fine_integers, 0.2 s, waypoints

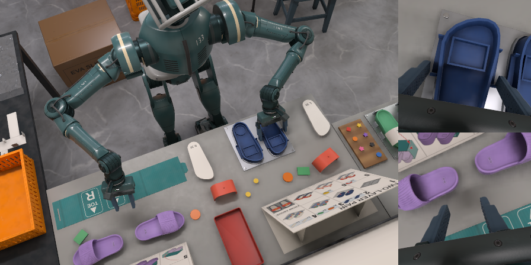R 537 -414 120, 51 -10 -85, -19 -98 0, 51. L 440 265 28, 45 -1 -89, 1 -100 1, 108. Base. Camera 929 -213 1364, -42 12 -90, 36 93 -4
53679,-41352,11989,29637,-2824,8327,5100,44033,26510,2816,30450,136,7260,10844,0,0,0

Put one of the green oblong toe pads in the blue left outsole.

53803,-42848,11688,29497,-3331,8288,4501,44103,26517,4366,30443,136,7261,10844,-9,-10,0
